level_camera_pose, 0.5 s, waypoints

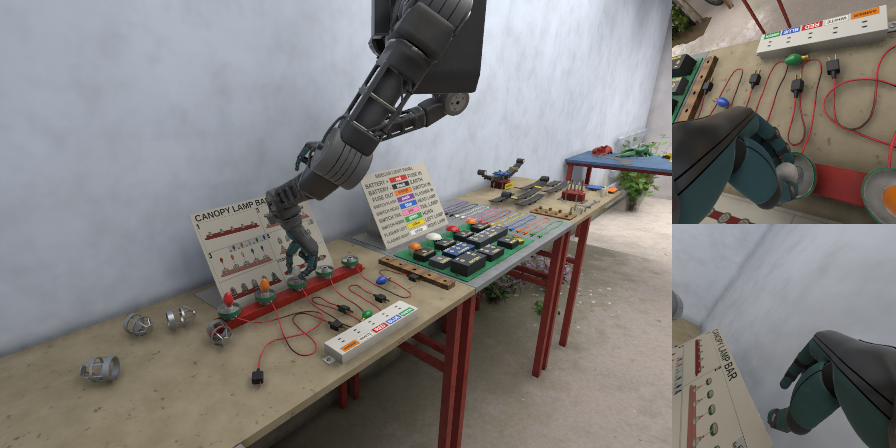R -115 260 1327, -57 81 -12, -79 -58 -19, 16, tips 15 25 125, 15 69 126, 7 44 74, -10 40 66. L -127 506 1057, -34 94 5, -93 -34 12, 18, tips 14 -29 124, 24 -62 125, 6 -62 125, -10 -44 55. Base. Camera 588, -1 32 95, 100 2 0
R471565582443581488421442481016t500500500i500500500m500500500r500500500 L468626514466594505407466512018t500500500i500500500m500500500r500500500 B500500500

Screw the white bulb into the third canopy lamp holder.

R471565582443581487421442481016 L469626513480594527443466575003t502480494i499508497m500510495
